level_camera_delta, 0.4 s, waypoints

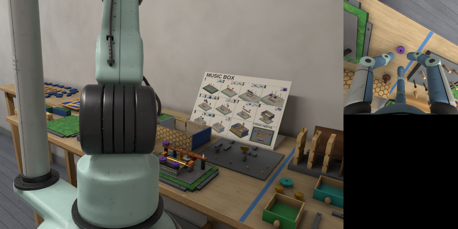R -171 393 942, 1 100 0, -74 0 68, 34, tips 0 -25 147, 21 12 147, -22 13 146. Base. Camera 466, 0 30 95, 100 -1 0

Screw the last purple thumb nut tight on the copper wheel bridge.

R501519499500500500499t500500499i500500500m500500500 B500500500
